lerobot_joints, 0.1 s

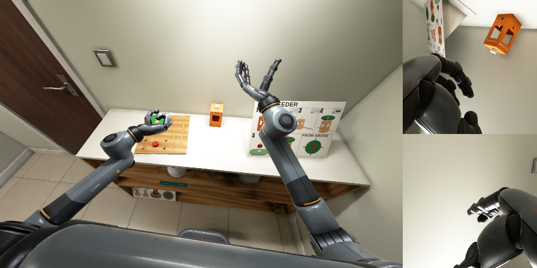R joints 12 24 -18 107 -66 -1 -46, 635 -128 455, 72 -7 69, 45 80 -39, 96, tips 17 -10 122, 29 103 125, 6 104 125, -18 103 121. L joints -14 49 -15 115 -33 14 -44, 554 228 276, 97 -6 23, -4 92 39, 9, tips 17 -28 108, 25 -64 109, 6 -44 75, -13 -40 67. Torso joints 783. Head 7 52. Camera 125 9 692, 62 8 -78, 12 -99 0
{"right_j1.pos": 11.8, "right_j2.pos": 23.9, "right_j3.pos": -18.4, "right_j4.pos": 107.1, "right_j5.pos": -66.4, "right_j6.pos": -1.2, "right_j7.pos": -46.2, "right_grip.pos": 100, "right_thumb_x.pos": 16.8, "right_thumb_y.pos": -9.7, "right_thumb_z.pos": 122.5, "right_index_x.pos": 28.7, "right_index_y.pos": 102.8, "right_index_z.pos": 124.6, "right_middle_x.pos": 5.6, "right_middle_y.pos": 103.6, "right_middle_z.pos": 124.8, "right_ring_x.pos": -17.7, "right_ring_y.pos": 103.4, "right_ring_z.pos": 121.1, "left_j1.pos": -14.5, "left_j2.pos": 49.0, "left_j3.pos": -15.0, "left_j4.pos": 114.8, "left_j5.pos": -33.2, "left_j6.pos": 13.5, "left_j7.pos": -44.0, "left_grip.pos": 9, "left_thumb_x.pos": 17.4, "left_thumb_y.pos": -28.5, "left_thumb_z.pos": 107.6, "left_index_x.pos": 25.5, "left_index_y.pos": -63.8, "left_index_z.pos": 108.7, "left_middle_x.pos": 5.6, "left_middle_y.pos": -43.6, "left_middle_z.pos": 75.2, "left_ring_x.pos": -13.1, "left_ring_y.pos": -40.1, "left_ring_z.pos": 66.9, "t1.pos": 783.3, "pan.pos": 7.0, "tilt.pos": 51.6}

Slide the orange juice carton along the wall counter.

{"right_j1.pos": 13.5, "right_j2.pos": 28.2, "right_j3.pos": -23.4, "right_j4.pos": 107.3, "right_j5.pos": -60.0, "right_j6.pos": -8.1, "right_j7.pos": -40.4, "right_grip.pos": 100, "right_thumb_x.pos": 16.9, "right_thumb_y.pos": -9.1, "right_thumb_z.pos": 122.7, "right_index_x.pos": 29.0, "right_index_y.pos": 102.9, "right_index_z.pos": 124.9, "right_middle_x.pos": 5.6, "right_middle_y.pos": 103.4, "right_middle_z.pos": 124.8, "right_ring_x.pos": -18.0, "right_ring_y.pos": 103.8, "right_ring_z.pos": 121.1, "left_j1.pos": -13.3, "left_j2.pos": 45.9, "left_j3.pos": -17.3, "left_j4.pos": 112.6, "left_j5.pos": -30.5, "left_j6.pos": 11.7, "left_j7.pos": -40.8, "left_grip.pos": 9, "left_thumb_x.pos": 17.5, "left_thumb_y.pos": -28.4, "left_thumb_z.pos": 107.6, "left_index_x.pos": 25.1, "left_index_y.pos": -64.0, "left_index_z.pos": 108.8, "left_middle_x.pos": 5.6, "left_middle_y.pos": -44.3, "left_middle_z.pos": 74.8, "left_ring_x.pos": -13.1, "left_ring_y.pos": -40.2, "left_ring_z.pos": 67.0, "t1.pos": 783.2, "pan.pos": 7.0, "tilt.pos": 51.6}
